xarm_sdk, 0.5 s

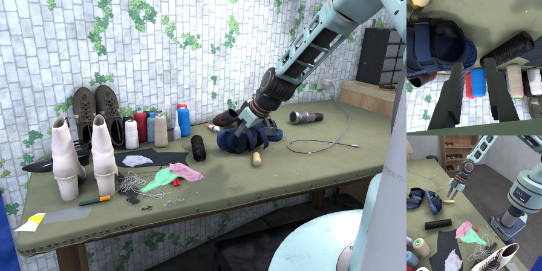R 743 -176 98, 58 16 -80, -41 91 -12, 22. Camera -83 272 450, 87 -34 -36, -36 -93 1
arm.set_servo_cartesian([743.1, -175.9, 97.6, -171.7, 36.1, -151.0])
arm.set_gripper_position(239)

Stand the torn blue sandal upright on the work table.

arm.set_servo_cartesian([752.7, -183.3, 87.6, -170.1, 39.0, -148.0])
